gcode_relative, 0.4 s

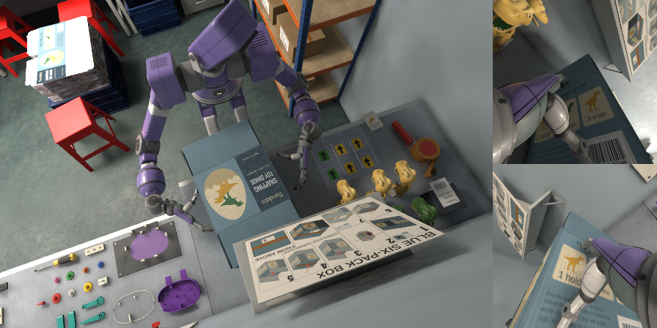R 543 -190 1007, -13 99 0, 98 12 -17, 96, tips 15 -37 106, 21 130 107, 4 131 108, -13 131 104. L 495 150 987, 15 -99 -1, -97 -15 17, 96, tips 15 36 106, 21 -130 107, 4 -130 108, -13 -130 105. Base. Camera 820 -30 2097, -35 3 -94, 30 95 -8

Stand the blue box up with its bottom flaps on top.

T1 G91 G1 X-0.8 Y-0.7 Z-13.1
T2 G91 G1 X1.9 Y-11.8 Z-7.4 A-0.2 B-0.1 C0.0 S96.0
